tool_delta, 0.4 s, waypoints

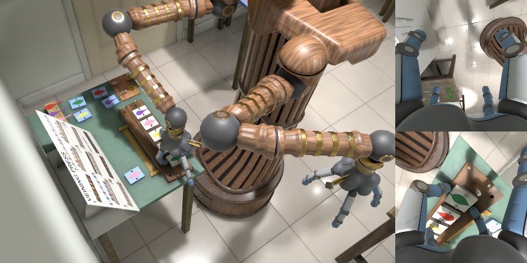R -19 1343 770, 0 100 0, -89 0 -46, 75, tips 0 -47 179, 144 0 160, 0 48 179, -143 0 160. L 514 1039 483, 0 100 0, -95 0 32, 195, tips 0 110 179, 110 0 179, 0 -110 179, -110 0 179. Camera 1383, 5 83 56, 100 -6 0

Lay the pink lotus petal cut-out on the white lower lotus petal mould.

R501500471501499499500t500500500i502500498m500499500r497500498 L500501500500501501500
